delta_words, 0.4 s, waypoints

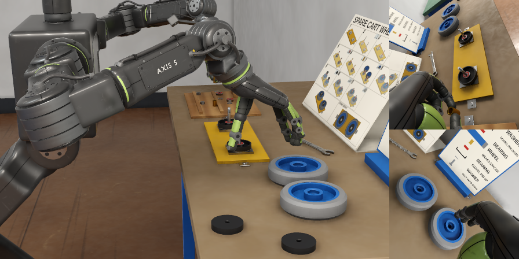R 117 380 1099, 0 100 -1, 94 0 34, 96, tips 15 -12 123, 21 106 124, 4 106 125, -13 107 122, -28 104 102. L 53 415 1694, 0 100 -1, -46 1 89, 1, tips 18 -34 106, 18 -57 108, 6 -45 63, -10 -42 56, -22 -42 51. Base. Camera 508, -1 31 95, 100 2 0

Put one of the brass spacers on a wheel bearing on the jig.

R near 1 tipaway 0 L right 27 near 162 tipaway 0 close 1t501491496i501509495m500500500r500500500l501501501 B500500500
